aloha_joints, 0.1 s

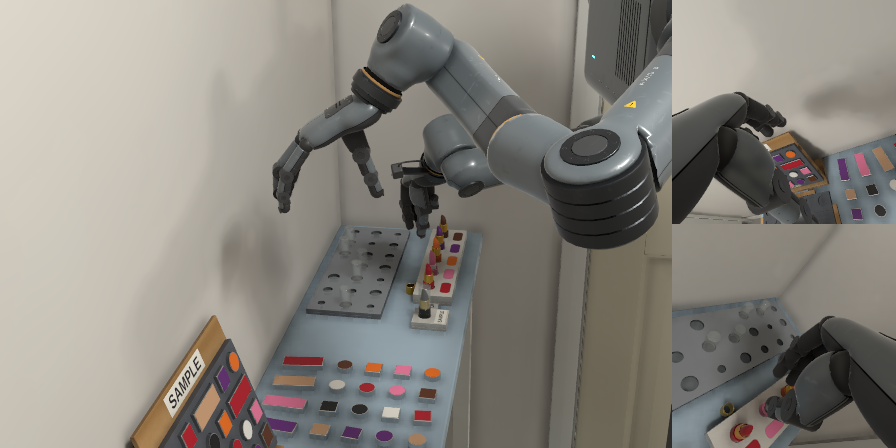R joints -24 13 -21 116 -32 -92 95, 347 -323 120, 0 0 -100, 21 -98 0, 22, tips 17 27 123, 25 65 125, 6 66 124, -13 40 67. L joints 49 54 -58 131 34 -90 79, 514 75 363, 0 0 -100, -100 0 0, 96, tips 17 13 122, 29 -106 123, 6 -107 125, -18 -107 121. Torso joints 912. Base. Camera 552 1168 821, -4 -91 -42, -100 6 -4
[0.851, 0.943, -1.009, 2.292, 0.590, -1.568, 1.379, 1.00, 0.017, 0.013, 0.122, 0.029, -0.106, 0.123, 0.006, -0.107, 0.125, -0.018, -0.107, 0.121, -0.427, 0.234, -0.360, 2.017, -0.558, -1.605, 1.657, 0.23, 0.017, 0.027, 0.123, 0.025, 0.065, 0.125, 0.006, 0.066, 0.124, -0.013, 0.040, 0.067, 0.912, 0.000, 0.000, 0.000]

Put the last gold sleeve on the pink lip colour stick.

[0.851, 0.944, -1.008, 2.293, 0.591, -1.569, 1.379, 1.00, 0.017, 0.013, 0.122, 0.029, -0.106, 0.123, 0.006, -0.107, 0.125, -0.018, -0.107, 0.121, -0.393, 0.209, -0.361, 1.956, -0.561, -1.608, 1.707, 0.20, 0.016, 0.029, 0.124, 0.025, 0.065, 0.125, 0.006, 0.064, 0.124, -0.013, 0.039, 0.067, 0.912, 0.000, 0.000, 0.000]
